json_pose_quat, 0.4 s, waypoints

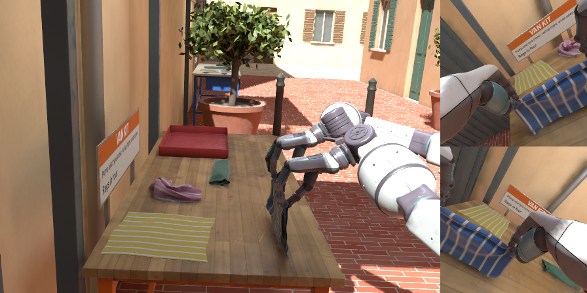R 762 -157 1012, 32 0 -95, 95 1 32, 0, tips 22 51 152, 30 69 154, 6 66 153. L 764 79 1012, 32 1 -95, -95 0 -32, 0, tips 22 -52 152, 30 -70 155, 6 -66 153. Base. Camera 964 1219 1459, -1 -97 -26, -100 -1 4
{"right": {"position": [0.762, -0.157, 1.012], "rotation": [0.117, 0.696, 0.700, 0.114], "gripper": 0.000, "thumb": [0.022, 0.051, 0.152], "index": [0.030, 0.069, 0.154], "middle": [0.006, 0.066, 0.153]}, "left": {"position": [0.764, 0.079, 1.012], "rotation": [0.119, -0.698, 0.697, -0.113], "gripper": 0.000, "thumb": [0.022, -0.052, 0.152], "index": [0.030, -0.070, 0.155], "middle": [0.006, -0.066, 0.153]}, "base": [0.000, 0.000, 0.000]}

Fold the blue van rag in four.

{"right": {"position": [0.786, -0.156, 0.995], "rotation": [0.111, 0.696, 0.700, 0.113], "thumb": [0.023, 0.064, 0.147], "index": [0.030, 0.058, 0.150], "middle": [0.006, 0.064, 0.152]}, "left": {"position": [0.788, 0.079, 0.995], "rotation": [0.117, -0.698, 0.697, -0.116], "thumb": [0.023, -0.064, 0.147], "index": [0.030, -0.058, 0.151], "middle": [0.006, -0.064, 0.152]}}
